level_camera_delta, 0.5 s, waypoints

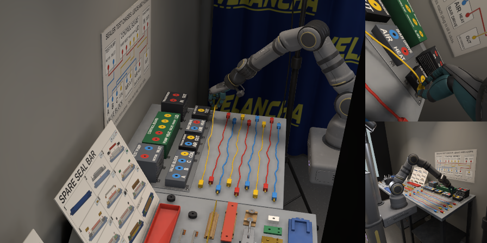R 166 893 1962, 2 96 26, -98 -4 19, 2, tips 12 29 104, 14 51 105, 5 38 52. Base. Camera 969, 2 44 90, 100 -3 0

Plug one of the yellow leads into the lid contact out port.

R466469521429509518498t505522491i503478490m500500500 B500500500
